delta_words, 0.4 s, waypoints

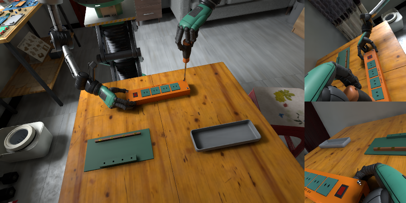R -159 533 476, 78 55 31, 37 0 -93, 68, tips 16 6 125, 23 90 126, 7 88 125, -10 43 56, -22 42 51. L 98 337 552, -2 100 -4, 89 4 46, 24, tips 14 -27 124, 23 -65 125, 6 -67 126, -10 -43 56, -21 -38 54. Base. Camera 1237, -8 77 64, 99 10 0

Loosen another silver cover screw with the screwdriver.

R right 0 tipaway 0 close 15t503530496i499483500m500483497r500499500l501500500 L right 2 up 1 near 2 cw 53 tipleft 1 close 15t503473491i498512496m499515494r500500500l501500500 B500500500
